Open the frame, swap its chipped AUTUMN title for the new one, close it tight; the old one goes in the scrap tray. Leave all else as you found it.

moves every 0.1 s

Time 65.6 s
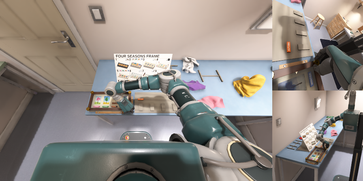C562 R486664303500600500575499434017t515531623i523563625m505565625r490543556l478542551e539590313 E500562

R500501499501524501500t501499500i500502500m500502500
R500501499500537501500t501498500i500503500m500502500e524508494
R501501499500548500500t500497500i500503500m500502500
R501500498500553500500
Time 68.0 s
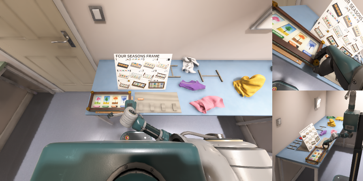C562 R485664301500600500500500600028t515525625i524569626m507569625r490541566l479539559e559632239 E500562

hold
Rt500501500i500498500
Rt500505500i500495500m500495500
R499500500500499500500
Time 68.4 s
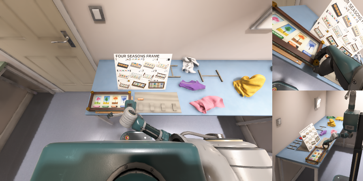C562 R485664301500600500500500600025t515527625i524567626m507568625r490541566l479539559e558632239 E500562

R499500500500497500500t500501500i500498500m499500500
R500500499500495500500t500506498i500496499m500498499r500500499
R500500498500487500500t500501500i500499500m500498500r500499500e518494511
R500500499500476499500t500506499i500496499m500497499
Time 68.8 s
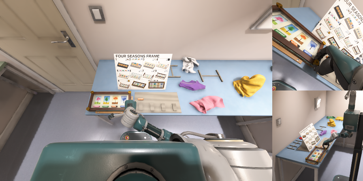C562 R485664301500600500490500599019t516531624i524564626m506566625r490540565l479539559e562631242 E500562

R500500499500464499500t501512497i499492498m500493498r500500498l500500498
R500500498500454500500t501519493i498489496m500491496r500500497l501500497
R500500498500449500500t500515495i499491497m500493497r500500497e548467548
R500500498500447500500t500509497i499494498m500495498r500500497l501501498
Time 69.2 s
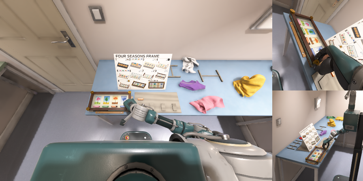C562 R485664301501600500433500574016t516533624i524562625m506565625r490540563l479539557e580621257 E500562

R501501498500447500500t500507498i499496499m500496499r500500497l500500498
R501501498499447500500t500506498m500497499r500500497l500500498
R501501499499448500500r500500497l500500498
R502501500499449500500l500501498e494468548
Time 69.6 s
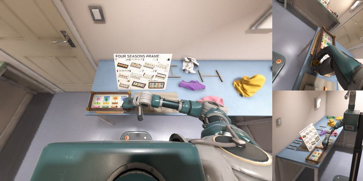C562 R486664301500600501400500504017t515532624i523563625m506565625r490540560l479540554e588604281 E500562

R502501500499449499500t501508498i500495499m500495499r500501498l500501498
R501502500500448499500t501510497i499493498m499494498l500501498
R500502501500447499500t502511497m499493498r500501498
R500502501499447499500t502510497l500501499
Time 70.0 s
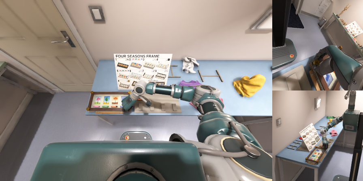C562 R486664302500600501425501434016t515532623i523562625m506565625r491541557l478541552e577597297 E500562

R500502501499447499500i499494498m500494498r499501499l500501499
R500502501500447499500t501510497
R499502501501447498500r499502499
R499502501501447498500
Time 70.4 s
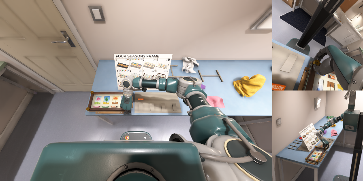C562 R486664302499600500494500400016t516532623i523562625m506564624r490542556l478542551e559594308 E500562

R498502501500447498500t500512496i499493498
R498502500500447498500m500494498e456488513
R498502500501454499500t500513496
R498502500501466499500
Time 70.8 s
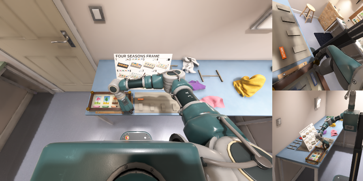C562 R486664303499600500563500423016t516532623i523562625m506564624r490543556l478542551e542589313 E500562

R498501500501480499500t501514496i499493498
R499502500500492499500
Rm500493498
R499502499501499500500
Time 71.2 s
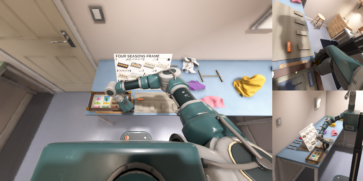C562 R486664303500600499576500435016t515532623i523562625m506564624r490543556l478542551e539588314 E500562

hold
Rt500512496m500494498
R499500499500500500500
hold
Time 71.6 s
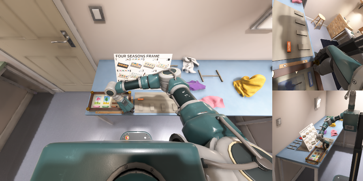C562 R486664303500600500576500436016t515532623i523562625m506564624r490543556l478542551e539588314 E500562

hold
hold
R499500499
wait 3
R499501499500502500500t500509498i499495499m500496499
R499502499500506500500t500503500i500499500m500499500
R500502499500514500500t500499500i500501500m500501500
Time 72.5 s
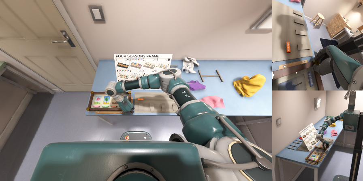C562 R486664303500600500574500433017t515532624i523562625m506565625r490543556l478542551e539589313 E500562

R500502499500525500500t500499500i500502500m500501500
R501502499500538500500t500498500i500502500m500502500
R501500499500548500500t500498500i500503500m500502500e535509491
R501499498500552500500m500502500
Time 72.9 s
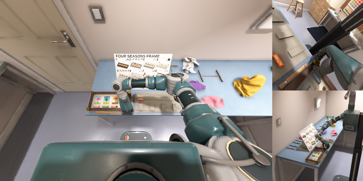C562 R486664302500600500530500404022t515529624i524565625m506567625r490543556l478542551e550593310 E500562

R501500498500553501500m500501500
R501500497500553501500t500498500i500502500r500499502l500499501
R501499497500553501500t500497500i500502500r500498506l501498505e548506477
R500499497500554501500r500499505l500498504
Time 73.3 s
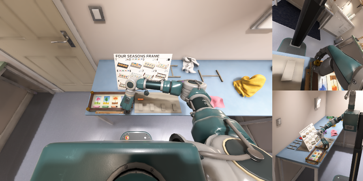C562 R487664302501600500452500412025t515527624i524568625m506568625r490542558l478541552e569597302 E500562

R499499497500554501500t500498500i500501500m501500500r500499503l501498506
R498499497501552501500r500500502
R497499497501551501500r500500502e530513464
R497499497500550501500r500500502e522523455
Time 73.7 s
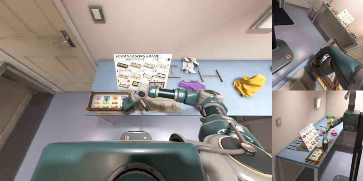C562 R486664301501600500404501472028t515526624i524568625m507569625r490541562l479539558e585600288 E500562

R498499497500550501500r500500502l500500501
R498499498501552501500r500500502
R497499499502553501500
R496499500501554500500
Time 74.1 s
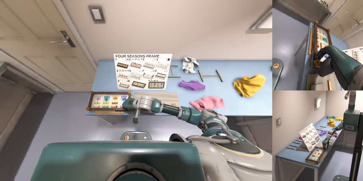C562 R486664301500600499412500547028t515526624i524569625m507569625r490541565l478539559e586614267 E500562

R497499500501554500500m499499500r500499501
R497499501501554500500
R498499501501553499500
R498500500501543499500
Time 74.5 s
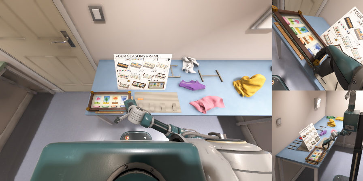C562 R485664301499600499463500593028t515526624i524569625m506569625r490540566l478539559e567629244 E500562

R498500500501530499500e465511480
R499499500501516499500
R499499500500506499500
R499500499
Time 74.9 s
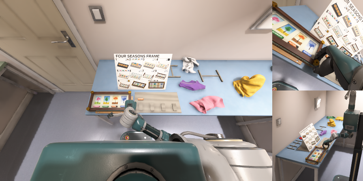C562 R485664301499600500500500600028t515526624i524569625m506568625r490540566l478539559e558632239 E500562

hold
Ri500499500m501499500
Rt500503500i500495500m501495500
R499500500501499500500
R499500500501496500500t500503500m500497500
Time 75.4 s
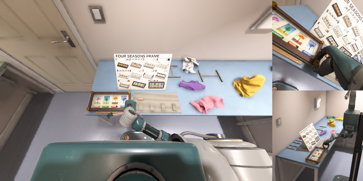C562 R485664301500600500500500600024t515527624i524566625m507566625r490540566l478539559e558632239 E500562

R500500499500493500500t501500500i500500499
R500500498500485500500t501507498i500497499m499496498r500500499l501500499
R499500498500474499500t502515496i499493498m499492497r500500497l501501498
R499500498500462499500t502522492i498489497m499488495l501501497
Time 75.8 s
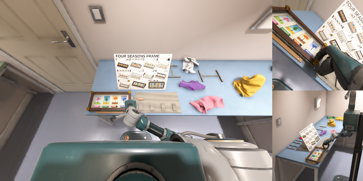C562 R485664301500600500477500597017t516531623i524564625m506564625r490540564l479539558e566630243 E500562

R500500498500453500500t501520493r500500497e550474542
R500500498500448500500t501520493i498488496m500488495r500500497l500500498
R501500498499447500500l500500498
R501500498499447500500t501519494i499489497r500500497l500500498
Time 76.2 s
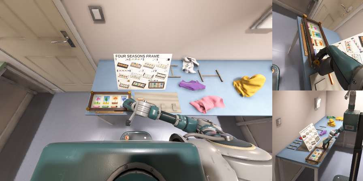C562 R485664301501600501417500556015t515532623i523562625m506564625r490540561l479540555e584617263 E500562

R501501499500448500500t501516494i499491497m500489496l501501498
R502501499500449500500t501515496i499492498m500490497r500501497l500501498
R502501500499449499500t501512496i499494498m500493497l500501498e492471547
R501502500499449499500t501509498i499495499m500493498r500501498l500501498
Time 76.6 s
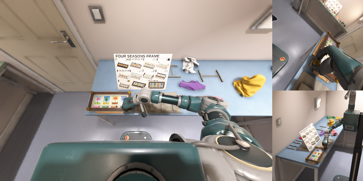C562 R486664301500600501402500482016t515532623i523562625m506564625r490541558l478541552e586602286 E500562

R501502500499448499500t501506498i499496499m500494498r500501498
R501502501500447499500l500501499
R500502501500447499500t501506498i500496499r500501499
R500502501500447498500r500502499
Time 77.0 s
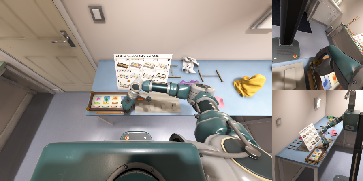C562 R486664302499600501435500424017t515531623i523563625m506564625r490542556l478542551e573597300 E500562

R500502501500447498500t501510497i499495498m500493497
R499502501500447498500t501513496i499494498m500492497
R499501501500447498500t502515496i499493498
R498501501501447498500t502518494i499492497m500490496e455487516
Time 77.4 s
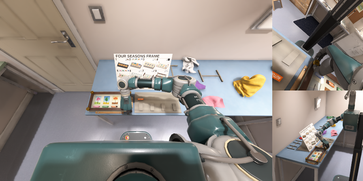C562 R486664302499600500518500402016t515531623i524561625m506563625r490543555l478542551e553594309 E500562

R498501501501447499500
R498500500501456499500t502516495i499493498m499491497
R498500500501470498500t502515495m499491497
R498500500500483499500i499494498
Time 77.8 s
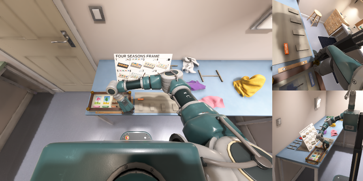C562 R486664302500600500573500431016t515532623i524561625m506563625r490543555l478542551e540590313 E500562

R499500500t501512496i499494498m500493497
Rt501510497i499495499m500493498
hold
hold
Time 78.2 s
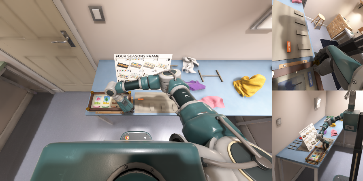C562 R486664303500600500576500435016t515532623i524562625m506564625r490543555l478542551e539589313 E500562

Rt502517494i498491497m500490496r499500501
R499499499
R499498499t502519494i498490497m500488496
R499496499
